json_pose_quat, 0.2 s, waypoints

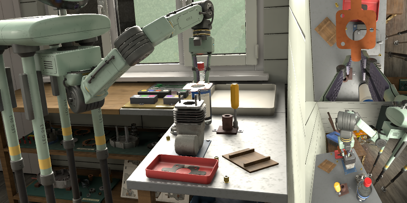R 561 275 256, 10 -22 -97, -92 -39 -1, 22. Base. Camera 1313 -813 536, -65 71 -26, 75 66 -8
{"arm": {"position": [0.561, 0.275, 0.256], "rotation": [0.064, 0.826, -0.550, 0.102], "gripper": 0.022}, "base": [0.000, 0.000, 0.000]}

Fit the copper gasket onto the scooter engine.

{"arm": {"position": [0.522, 0.281, 0.246], "rotation": [0.069, 0.826, -0.551, 0.092], "gripper": 0.013}}
